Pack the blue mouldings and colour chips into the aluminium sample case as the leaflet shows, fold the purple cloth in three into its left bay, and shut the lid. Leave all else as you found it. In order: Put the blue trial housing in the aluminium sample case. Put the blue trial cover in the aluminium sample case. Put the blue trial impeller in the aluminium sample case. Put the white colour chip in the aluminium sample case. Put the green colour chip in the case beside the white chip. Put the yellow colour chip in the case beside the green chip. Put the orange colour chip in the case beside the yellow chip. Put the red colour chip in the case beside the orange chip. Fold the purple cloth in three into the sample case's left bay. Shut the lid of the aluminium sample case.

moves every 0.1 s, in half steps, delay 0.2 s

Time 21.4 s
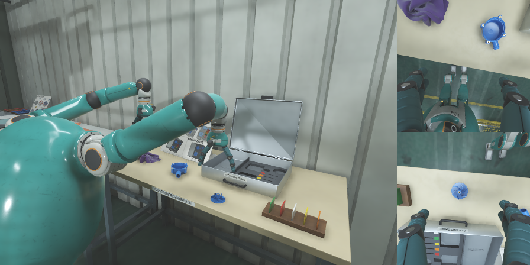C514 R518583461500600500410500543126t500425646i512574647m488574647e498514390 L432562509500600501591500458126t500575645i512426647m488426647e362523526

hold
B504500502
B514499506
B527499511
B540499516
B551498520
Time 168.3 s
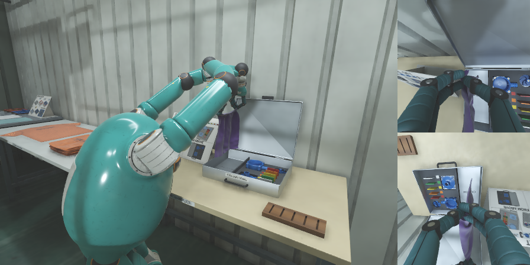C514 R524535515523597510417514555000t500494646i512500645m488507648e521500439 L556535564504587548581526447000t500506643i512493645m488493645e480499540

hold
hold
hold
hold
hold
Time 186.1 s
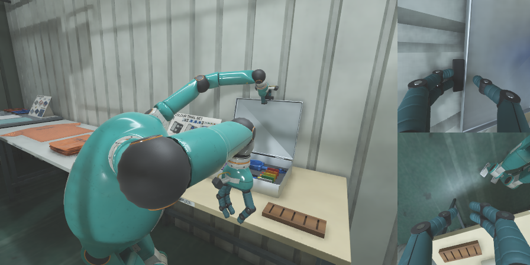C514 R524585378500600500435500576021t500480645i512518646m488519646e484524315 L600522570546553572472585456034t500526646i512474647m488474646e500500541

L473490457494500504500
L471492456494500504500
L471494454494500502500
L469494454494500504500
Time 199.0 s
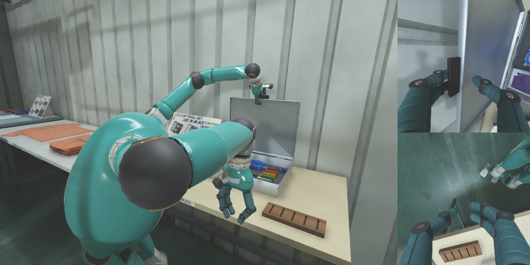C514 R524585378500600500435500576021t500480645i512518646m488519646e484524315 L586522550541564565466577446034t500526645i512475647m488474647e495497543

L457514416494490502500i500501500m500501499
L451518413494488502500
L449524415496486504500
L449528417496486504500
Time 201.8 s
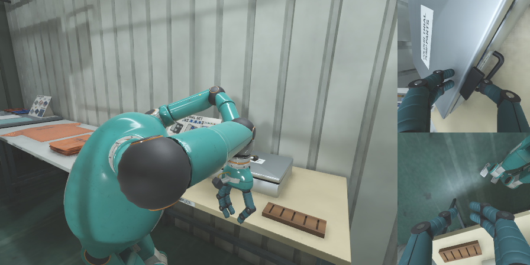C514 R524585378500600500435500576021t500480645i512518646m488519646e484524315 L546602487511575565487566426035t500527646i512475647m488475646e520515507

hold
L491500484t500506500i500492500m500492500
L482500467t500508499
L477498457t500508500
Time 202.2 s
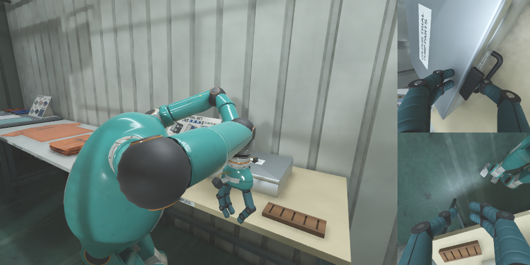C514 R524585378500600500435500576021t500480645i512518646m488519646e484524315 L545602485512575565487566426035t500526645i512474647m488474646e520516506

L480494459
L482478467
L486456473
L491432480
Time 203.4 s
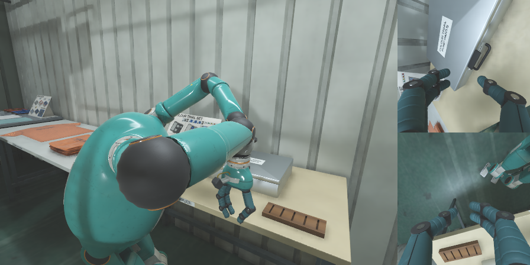C514 R524585378500600500435500576021t500480645i512518646m488519646e484524315 L539576472511575565487566426050t500534645i512467647m488467646e511499498

hold
hold
L500500500
hold
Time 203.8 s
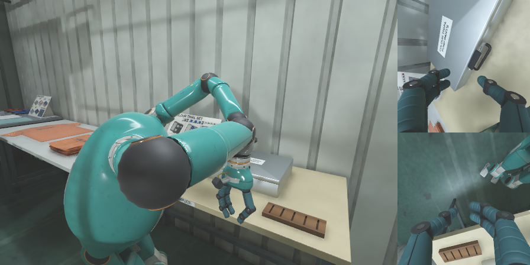C514 R524585378500600500435500576021t500480645i512518646m488519646e484524315 L539576472511575565487566426050t500534645i512467647m488467646e511499498

hold
hold
hold
hold
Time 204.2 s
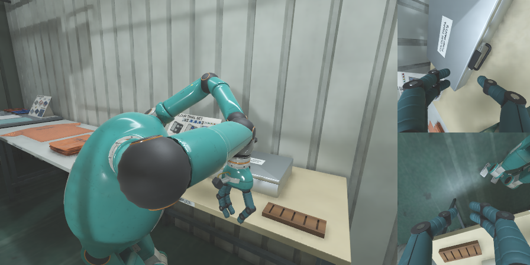C514 R524585378500600500435500576021t500480645i512518646m488519646e484524315 L539576472511575565487566426050t500534645i512467647m488467646e511499498

done
